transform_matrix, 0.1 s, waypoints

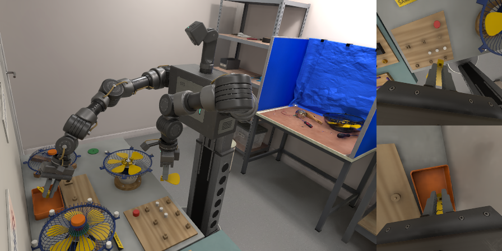R 771 -64 58, 45 10 -89, 89 -12 44, 13. L 422 214 182, 0 0 -100, -60 -80 0, 13. Base. Camera 927 823 768, -63 -65 -42, -75 66 11
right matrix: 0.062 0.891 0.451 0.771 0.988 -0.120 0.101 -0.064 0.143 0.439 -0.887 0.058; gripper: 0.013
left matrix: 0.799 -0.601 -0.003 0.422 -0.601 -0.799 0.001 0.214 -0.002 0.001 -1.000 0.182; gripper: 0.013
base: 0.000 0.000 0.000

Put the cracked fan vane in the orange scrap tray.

right matrix: 0.045 0.908 0.416 0.770 0.992 -0.091 0.090 -0.062 0.120 0.409 -0.905 0.049; gripper: 0.000
left matrix: 0.801 -0.599 -0.005 0.421 -0.599 -0.801 0.001 0.214 -0.004 0.002 -1.000 0.182; gripper: 0.000
